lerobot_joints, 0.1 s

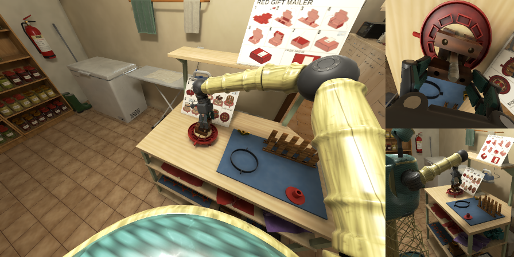R joints 109 -1 59 78 114 80 -13, 758 157 152, -3 -25 -97, 99 -15 1, 87. Torso joints 708. Base. Camera 127 28 711, 68 24 -69, 34 -94 0
{"j1.pos": 109.1, "j2.pos": -0.8, "j3.pos": 59.0, "j4.pos": 78.3, "j5.pos": 113.6, "j6.pos": 79.9, "j7.pos": -12.7, "grip.pos": 78, "t1.pos": 708.5, "forward.pos": 0.0, "left.pos": 0.0, "turn_left.pos": 0.0}

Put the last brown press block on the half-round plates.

{"j1.pos": 108.7, "j2.pos": -1.0, "j3.pos": 58.8, "j4.pos": 78.2, "j5.pos": 113.3, "j6.pos": 79.5, "j7.pos": -12.5, "grip.pos": 69, "t1.pos": 708.5, "forward.pos": 0.0, "left.pos": 0.0, "turn_left.pos": 0.0}
